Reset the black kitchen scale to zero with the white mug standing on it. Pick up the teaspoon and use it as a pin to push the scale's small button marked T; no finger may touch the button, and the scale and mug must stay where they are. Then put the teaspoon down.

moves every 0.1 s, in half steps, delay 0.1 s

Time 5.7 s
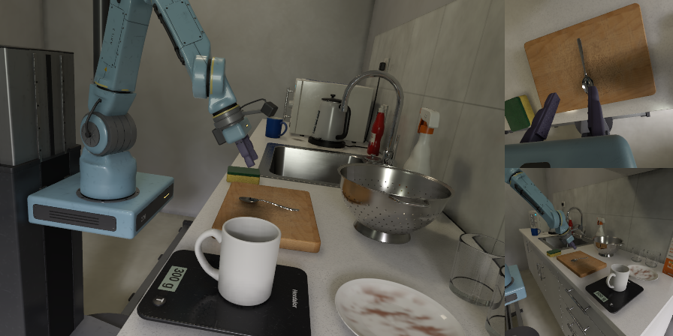C516 R506553433552585494486502401046e430454475

R497512481497496499500
hold
hold
R501500502
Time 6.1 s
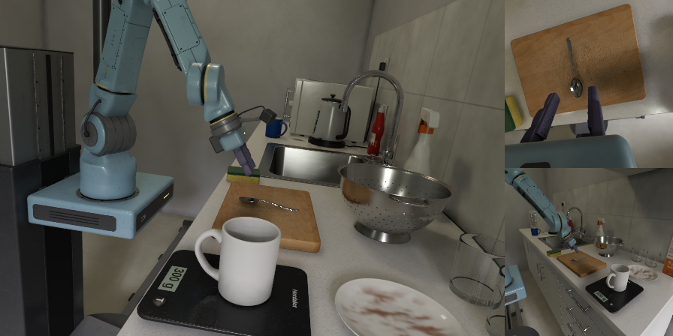C516 R505555429552585494488500401046e433455471

hold
R501500502500502500497
R505506504
R510514508500500500496
R522526514
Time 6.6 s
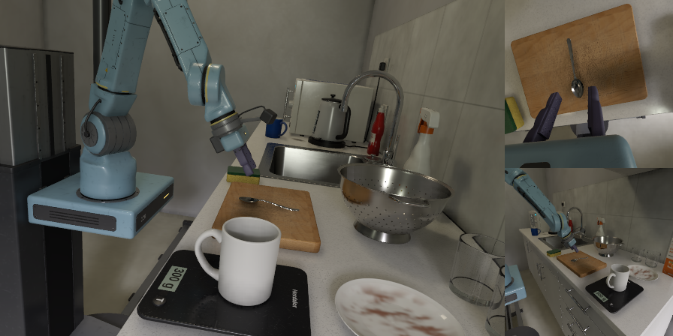C516 R506555430552585494487500401043e434456471

R530536521500500500494
R537548523
R542556523500500500496e543524460
R536552514e536526452
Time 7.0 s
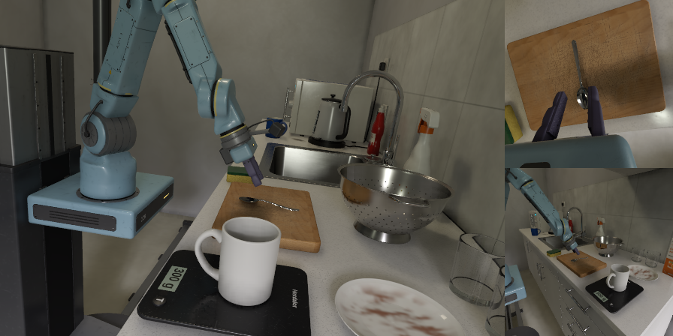C516 R512563434552585494488500401034e441458468

R527542504e528522460
R517528501e523516473
R510518501e513510484
R503508501
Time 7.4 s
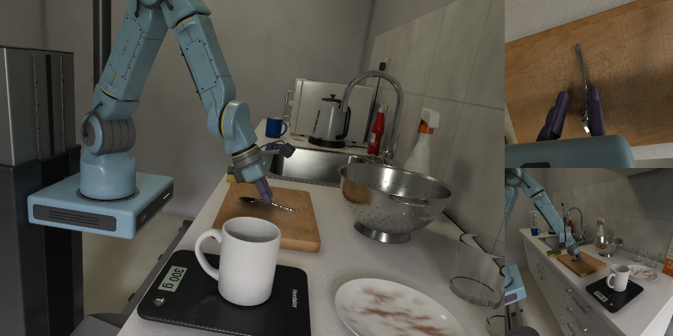C516 R518573436552585494488500401030e448463459

hold
R500500500
R500500500500500500470
hold
